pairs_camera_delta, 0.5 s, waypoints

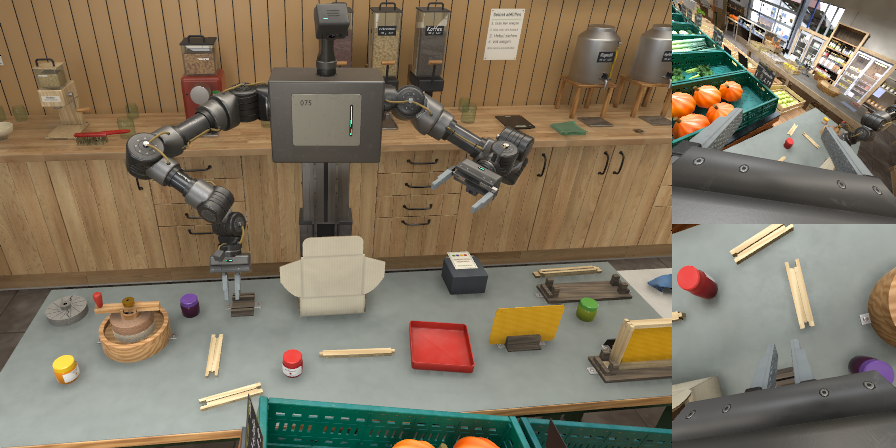R -301 207 1446, 2 99 12, -100 3 -8, 20. L 296 -70 1243, -71 51 -48, -70 -50 51, 110. Base. Camera 1910, 1 -86 -51

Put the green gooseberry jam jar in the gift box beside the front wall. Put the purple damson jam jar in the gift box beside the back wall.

R: position x=+0 y=+0 z=+0 | L: position x=+28 y=+115 z=+15 rotation rx=+22.0 ry=-9.1 rz=-7.0 | base forward=+0 left=+0 turn_left=+0.0
